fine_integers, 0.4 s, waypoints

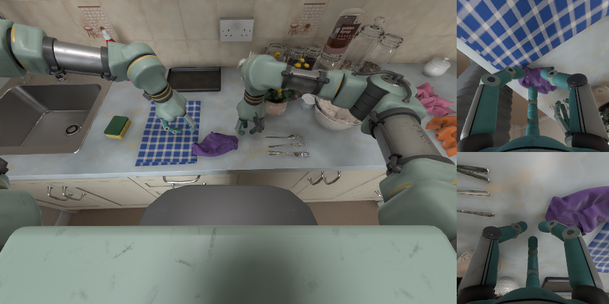R 484 -70 976, -1 4 -100, 35 93 4, 23, tips 0 -20 146, 17 10 146, -17 10 146. L 465 151 1020, 8 -17 -98, 100 0 8, 33, tips 0 24 147, 21 -12 147, -21 -12 146. Base. Head 0 60. Camera 94 1 1485, 50 0 -87, 0 -100 0
48351,-6981,97583,-5637,-30749,-626,2293,0,-1951,14640,1657,968,14644,-1705,986,14640,46505,15053,102039,21034,20867,-945,3259,0,2394,14651,2111,-1211,14656,-2127,-1236,14626,0,0,0,-20,10459

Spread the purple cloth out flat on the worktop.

48825,-4215,96138,-550,-31344,-235,2325,0,-2015,14683,1694,977,14657,-1693,1041,14638,46499,15065,102020,21036,20869,-943,3246,0,2405,14651,2139,-1184,14656,-2134,-1250,14621,-11,4,2,-22,10459
